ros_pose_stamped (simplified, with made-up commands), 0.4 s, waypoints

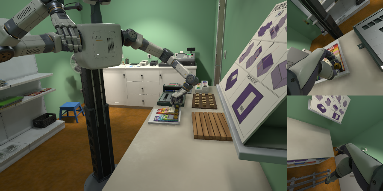R 456 -325 524, 0 0 -100, 100 0 0, 96, tips 15 -12 123, 21 106 124, 4 106 125, -13 107 122, -28 104 102. L 348 428 55, 0 0 -100, 68 73 0, 18, tips 13 -30 124, 24 -64 125, 6 -62 125, -10 -43 56, -22 -42 51. Base. Camera 1233 -605 559, -74 60 -29, 64 77 -5
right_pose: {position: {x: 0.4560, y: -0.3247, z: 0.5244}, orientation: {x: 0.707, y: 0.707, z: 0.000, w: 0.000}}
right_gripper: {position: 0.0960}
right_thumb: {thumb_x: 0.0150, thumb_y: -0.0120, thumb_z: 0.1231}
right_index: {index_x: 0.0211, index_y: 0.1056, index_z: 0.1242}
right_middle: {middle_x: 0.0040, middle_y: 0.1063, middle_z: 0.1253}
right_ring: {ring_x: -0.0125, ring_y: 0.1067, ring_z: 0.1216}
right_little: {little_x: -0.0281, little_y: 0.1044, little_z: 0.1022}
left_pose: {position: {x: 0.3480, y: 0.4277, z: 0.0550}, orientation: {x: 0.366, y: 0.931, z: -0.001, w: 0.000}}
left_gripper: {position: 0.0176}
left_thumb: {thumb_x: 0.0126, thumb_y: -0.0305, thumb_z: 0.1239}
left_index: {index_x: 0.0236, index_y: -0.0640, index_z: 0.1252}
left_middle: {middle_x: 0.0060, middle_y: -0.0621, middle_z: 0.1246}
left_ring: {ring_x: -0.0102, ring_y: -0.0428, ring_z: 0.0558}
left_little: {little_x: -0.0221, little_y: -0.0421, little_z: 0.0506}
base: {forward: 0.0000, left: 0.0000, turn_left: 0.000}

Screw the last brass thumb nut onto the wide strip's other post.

right_pose: {position: {x: 0.4564, y: -0.3257, z: 0.5240}, orientation: {x: 0.707, y: 0.707, z: 0.000, w: 0.000}}
left_pose: {position: {x: 0.3474, y: 0.4266, z: 0.0550}, orientation: {x: 0.367, y: 0.930, z: -0.001, w: -0.001}}
left_gripper: {position: 0.0200}
left_thumb: {thumb_x: 0.0123, thumb_y: -0.0280, thumb_z: 0.1240}
left_index: {index_x: 0.0236, index_y: -0.0662, index_z: 0.1252}
left_middle: {middle_x: 0.0060, middle_y: -0.0644, middle_z: 0.1246}
left_ring: {ring_x: -0.0104, ring_y: -0.0431, ring_z: 0.0557}
left_little: {little_x: -0.0215, little_y: -0.0417, little_z: 0.0507}
base: {forward: 0.0001, left: -0.0002, turn_left: 0.000}
